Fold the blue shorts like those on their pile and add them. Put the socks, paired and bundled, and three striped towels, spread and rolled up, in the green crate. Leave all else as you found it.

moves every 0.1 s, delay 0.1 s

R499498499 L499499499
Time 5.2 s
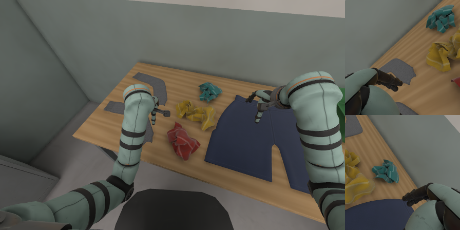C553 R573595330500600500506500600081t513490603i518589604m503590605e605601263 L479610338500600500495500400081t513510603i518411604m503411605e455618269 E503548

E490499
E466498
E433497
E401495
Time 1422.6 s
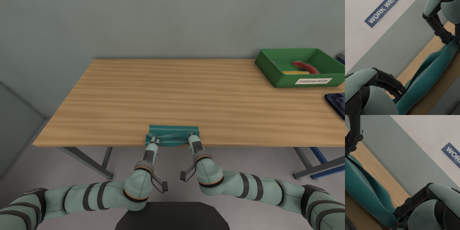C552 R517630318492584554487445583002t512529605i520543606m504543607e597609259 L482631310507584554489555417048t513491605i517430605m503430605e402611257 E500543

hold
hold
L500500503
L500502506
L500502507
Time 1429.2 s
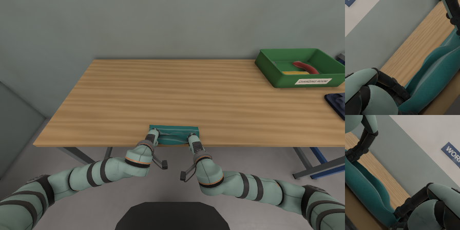C552 R517630318491584554487445583002t512529605i520543606m504543607e597609259 L481631321505594532488533406017t512476605i518446606m504446605e404608266 E500543

L499499498t500494500i500506500m500506500e498498502
L499499498501500500500t500493499i500507499m500506499
L500499499502500500500t500492499i500507499m500506499
L500500499t500492499i500507499m500506499
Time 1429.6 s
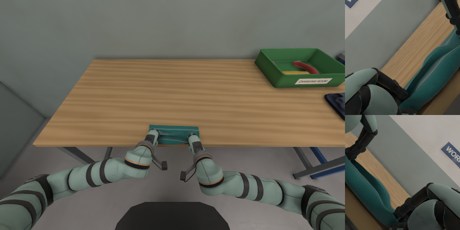C552 R517630318491584554487445583002t512529605i520543606m504543607e597609259 L481631320505594534488534407009t513472605i518451606m504450606e404608266 E500543

L500500499501500500500t500497499i500507499m500506500
L499500499i500502499m500506500
Lt501489497i499506498m500503499
Lt502482495i499509496m500504497
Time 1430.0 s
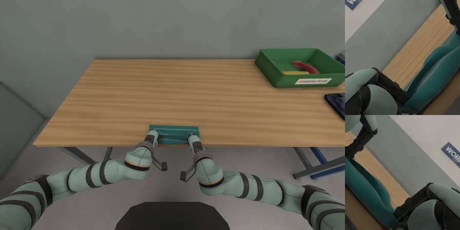C552 R517630318491584554487445583002t512529605i520543606m504543607e597609259 L481631320504593536488536407005t512473606i518455606m504455607e403608266 E500543

L500500499t502478493i499512496m500504497
Li499511495
hold
Li498511495
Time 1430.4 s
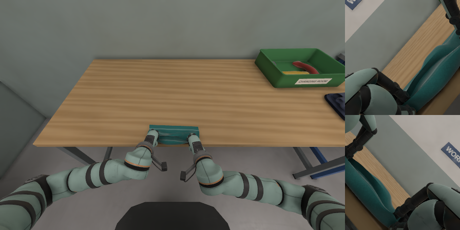C552 R517630318491584554487445583002t512529605i520543606m504543607e597609259 L481631320505593535488536407000t512469605i518457605m503455605e403608266 E500543

hold
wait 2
Li501511496
R500497500498500499500 L500498499501500500500
R500495501495500499500 L500495499502500500500
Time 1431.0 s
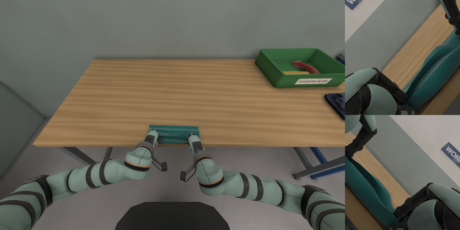C552 R517630318491584554487445583002t512529605i520543606m504543607e597609259 L481631320505593535488536407000t512468605i516457605m503455605e403608266 E500543

R500492502492501499500 L500491500503500500500t502481493
R501489503489501498500e494498511 L500488500503500499500
R500486505488500498500 L500486501500500500500m501505498
R500485507490500498500 L500486504496500501500
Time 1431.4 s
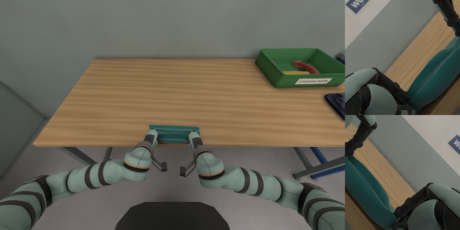C552 R517627319493590544487456589002t512529605i520542606m504543607e595609261 L481628320505592539488539409000t513468605i519457606m503455605e403608266 E500543

R500486507491500498500 L500486505493500501500
R500486507492500498500 L500487505492500501500e507497511
R500486507493500499500 L500487505493499501500e508496512
R499486507494500499500i497488495 L501486505494500501500e509497510
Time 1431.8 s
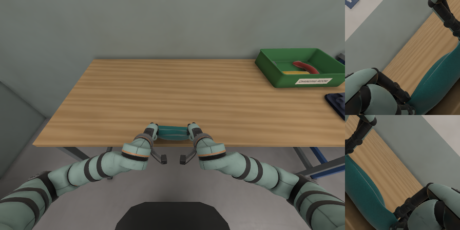C552 R517622322496595530486470594002t512528605i520542606m504543607e591609267 L481622322504595530488530406000t513468605i519457606m504456605e406607269 E500543

R500486506494500499500 L501486505494500501500e509498509
R500486506494500499500 L500486505494500501500
R500488505495500499500 L500487504495500500500
R500490503497500499500 L500490503497500500500
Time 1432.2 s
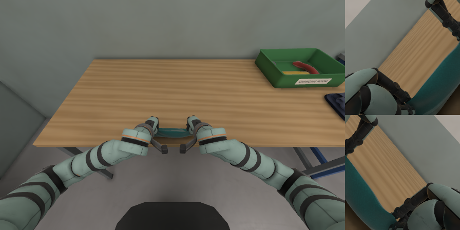C552 R517617325497598520485479597001t512528605i522540605m504543607e587608271 L481617324502598521487521403000t513468605i519457606m504456605e410606273 E500543

R499493501i495491496 L500493501498500500500
hold
R500498499500500500500
hold
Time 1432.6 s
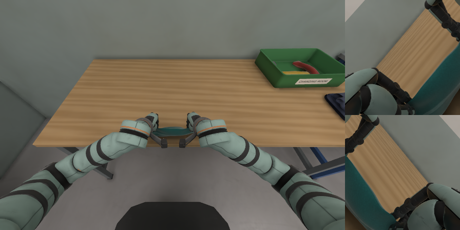C552 R517614326498598518485482597002t512528605i521541605m504543607e585607273 L481614325503598517487517402000t513468605i519458606m504456605e411606275 E500543

Ri496489495
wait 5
R500497501496500500500 L500496501496500501500
R500494503491500500500 L500493504492500501500
R500490506488500499500 L500491506488500501500
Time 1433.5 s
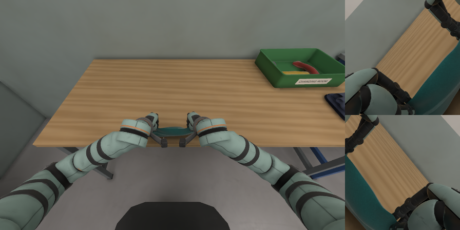C552 R517614326498599515485485598002t511528605i520542605m504543607e585607274 L481614326502599515487515402000t513468605i519458606m504456605e412606276 E500543

R500488507485500498500 L500489507485500501500
R500488507484500499500 L500488507484500501500
R500488507484500499500e490483522 L500487507484500501500
R500489507484500499500e499474526 L501487507484500501500e502474525
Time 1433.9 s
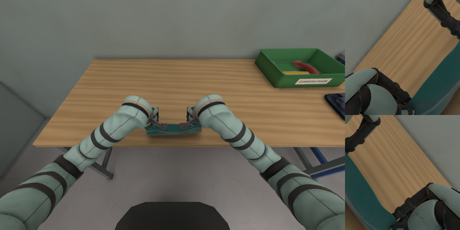C552 R517610328499600493485506599002t511528605i520541605m504543607e578604280 L481610328501600494487494401000t513468605i519458605m504456605e419603282 E500543

R500488507484500499500e505467528 L500488507484500501500e495466527
R500488508484500499500e507464526 L499489507484499500500e496468523
R500489508483501500500e505464523 L500489507484499500500e498469520
R500489507483501500500 L500489508484500500500e499468518
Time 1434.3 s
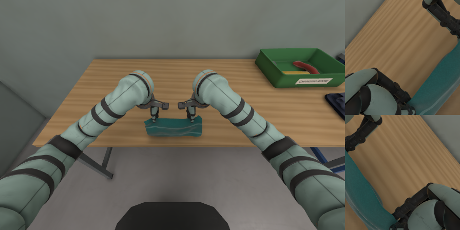C552 R517606331501595469485531594001t511528605i520541605m504542607e579590292 L481606331499595469488469406000t513468605i519458605m504456605e418590292 E500543

R500489507484501500500 L500489508484500499500e503472515
R500490508484500500500 L499489507484499499500e507478513
R500490508484500501500 L499490507484499500500e510481512
R500491507484500501500 L500491508484500499500
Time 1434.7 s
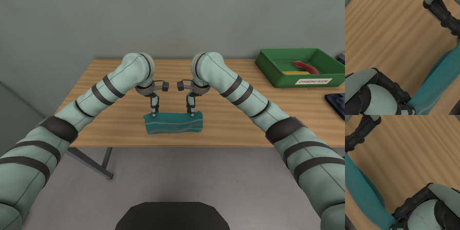C552 R517601334501584446486554583001t511528605i520541605m504542607e577578299 L481601334500584446488447416000t513468605i519458605m504456605e419577299 E500543

R500491507484500500500 L500491508484500499500
R500491508485500500500m500492496e487474511 L500491507484500499500
R500491507485500501500e485475509 L500491507485500499500e515476509
R501493505488500501500e485482507 L500493505489500500500
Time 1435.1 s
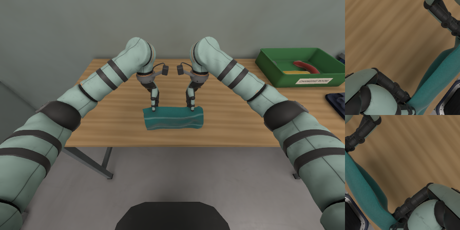C552 R517597337501568427486573567001t511528605i520541605m504542607e573567304 L481597337501568427488427432000t513468605i519458605m504456605e424568303 E500543

R500495503492500500500e487488504 L499494503493500500500
R500497501 L499496501496500500500
hold
L500499498
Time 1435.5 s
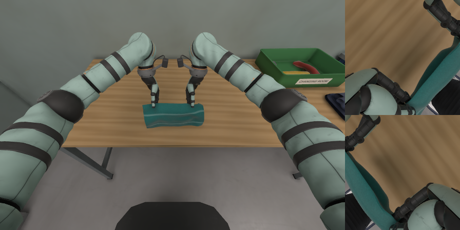C552 R517596339500557418486581556001t511528605i519541605m503542606e568562306 L480595339501558418487419443000t513468605i519458605m504456605e428562306 E500543

R501498498
hold
hold
R500498498
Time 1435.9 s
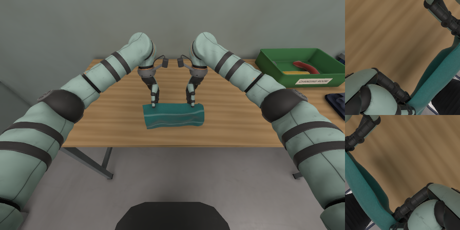C552 R517596339500558418486581557001t511528605i520541605m503542606e569562306 L481595339501558418488419443000t513468605i519458605m504456605e428562306 E500543

hold
hold
hold
hold
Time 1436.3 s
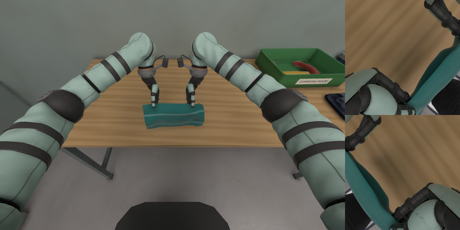C552 R517596339500558418486581557001t511528605i520541605m503542606e569562306 L481596339501558418488419443000t513468605i519458605m504456605e428562306 E500543

hold
hold
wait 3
R500495499504500500500 L500495499504500500500
R500492499508500500500 L500492499509500500500
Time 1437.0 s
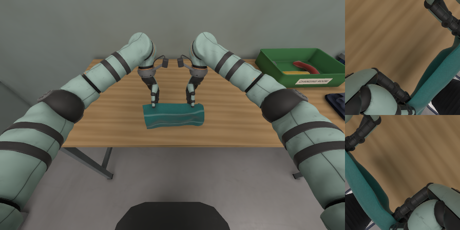C552 R517595339500558419486580558001t511528605i519541605m503542606e569562306 L481595339501558419488420442000t513468605i519458605m504456605e428562306 E500543

R501490499512500500500 L500490499513500500500
R500489500515500500500 L499488500515500500500
R500488500517500500500 L499488500516500500500
R500488500517500500500 L500488500516500500500
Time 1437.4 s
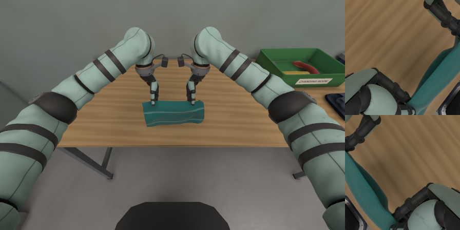C552 R517592340500573432486567573001t511528605i520541605m503542607e573562305 L480592340501574433488433427000t513468605i519458605m504456605e424563305 E500543

R500488500516500500500e507507497 L500488500516500500500e494508497
R500488500516500500500e506508497 L499488500516500500500
R500489500517500500500e506508496 L500489500517500500500
R500489500517499500500e505508496 L500489500517500500500
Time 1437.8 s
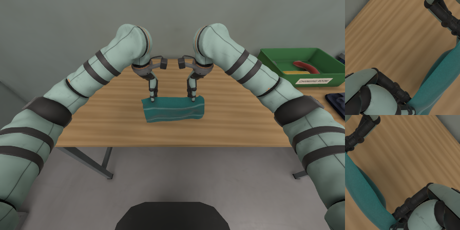C552 R517588341500587450486549586001t511528605i520541605m503542607e578564303 L480588341501587450488451414000t513468605i519458606m504456605e419565303 E500543

R500489500516500500500e505509496 L500489499516500500500
R500490500516500501500 L500490499516500500500
R500490500516500501500 L500490500516500500500
R500490500516500501500 L500490500517500499500
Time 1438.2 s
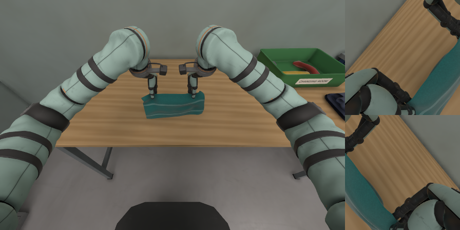C552 R517584343499597477485523596001t511528605i520541605m503542607e581568302 L480584342501597477488478403000t513468605i519458606m504456605e417569301 E500543

R500490499517500501500 L500491500517500499500
R500491499517500501500 L499491500517500500500
R500491500517499501500e501517493 L500491500517500500500e500516494
R500491500516500501500e500517493 L500491500516500499500
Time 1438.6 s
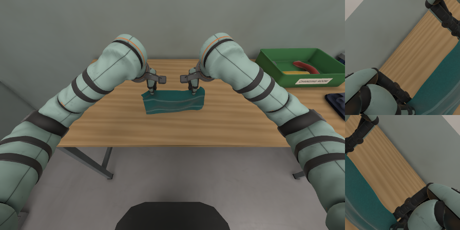C552 R517580344498600503485497599001t511529605i520542605m503542607e583572299 L480580344502600504488504401000t513468605i519457606m504456605e415573299 E500543

R500493500513500501500 L500492500512500499500
R500495499509500500500 L500495499509500500500
L500497499
R501498499501500500500
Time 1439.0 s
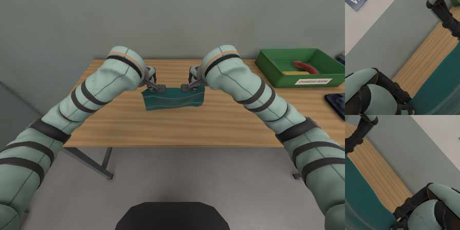C552 R517578345497598520485480597001t511529605i520542605m503543607e584577297 L480578345503598520488520403000t513468605i519457606m504456605e414578297 E500543

hold
hold
hold
L500498498
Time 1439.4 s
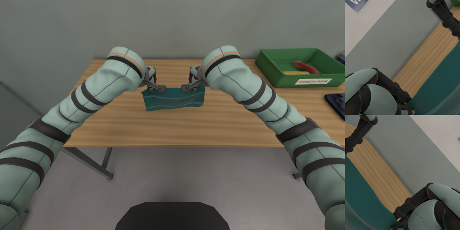C552 R517578345497598520485480597001t511529605i520542605m503543607e584578297 L480578345503598520488520403000t513468605i519457606m504456605e414578297 E500543

hold
B500497500
B502492500
L502498499501500500500 B503487500
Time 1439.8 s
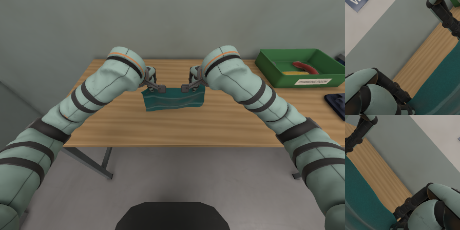C552 R517578345497598520485480597001t511529605i520542605m503543607e585578297 L481578345503598520488520403000t513468605i519457606m504456605e415578297 E500543

L503499500 B504482500
R503499499 B506476500
B507470500
B508465500
